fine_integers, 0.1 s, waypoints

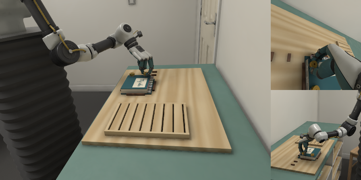R 383 -441 67, 1 1 -100, 3 -100 -1, 18, tips 16 29 125, 24 62 125, 6 62 125, -10 43 56, -22 42 51. Base. Camera -333 -1018 404, 67 61 -43, 64 -76 -9
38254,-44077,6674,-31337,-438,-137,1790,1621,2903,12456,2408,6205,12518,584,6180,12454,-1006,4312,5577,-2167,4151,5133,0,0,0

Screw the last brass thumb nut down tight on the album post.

38213,-44144,6714,-31179,3938,6,379,1835,4351,12047,2281,5505,12308,552,5626,12294,-1020,4345,5546,-2090,4052,5210,-18,-13,1
